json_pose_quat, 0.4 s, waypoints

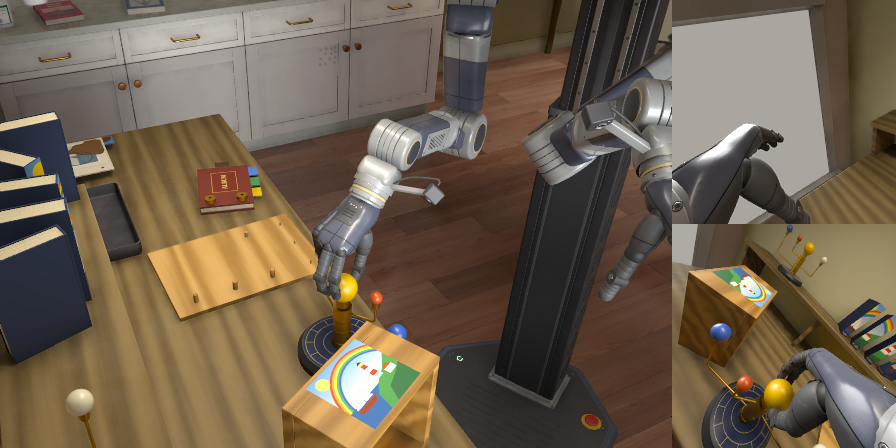R 497 -186 154, 13 -1 -99, 99 -10 13, 38, tips 15 19 124, 24 73 125, 6 72 125, -10 43 56, -22 42 51. L 581 243 389, 52 -5 -85, -58 -76 -31, 96, tips 15 12 123, 21 -106 124, 4 -106 125, -13 -107 122, -28 -104 102. Base. Camera 1170 270 847, -67 -47 -58, -58 82 1
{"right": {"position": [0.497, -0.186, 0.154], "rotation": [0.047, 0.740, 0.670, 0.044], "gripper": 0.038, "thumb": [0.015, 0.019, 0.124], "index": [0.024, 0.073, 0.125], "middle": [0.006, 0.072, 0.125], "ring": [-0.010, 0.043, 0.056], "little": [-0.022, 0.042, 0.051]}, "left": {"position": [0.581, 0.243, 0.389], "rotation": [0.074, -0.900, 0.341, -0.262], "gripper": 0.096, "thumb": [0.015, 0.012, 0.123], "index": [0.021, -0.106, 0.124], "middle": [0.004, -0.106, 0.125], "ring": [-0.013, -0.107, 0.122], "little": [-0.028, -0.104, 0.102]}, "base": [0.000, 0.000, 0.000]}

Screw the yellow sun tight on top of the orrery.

{"right": {"position": [0.498, -0.186, 0.148], "rotation": [0.056, 0.887, 0.456, 0.030], "gripper": 0.023, "thumb": [0.017, 0.040, 0.120], "index": [0.022, 0.062, 0.123], "middle": [0.006, 0.063, 0.123], "ring": [-0.011, 0.042, 0.056], "little": [-0.021, 0.042, 0.051]}, "left": {"position": [0.582, 0.243, 0.388]}}
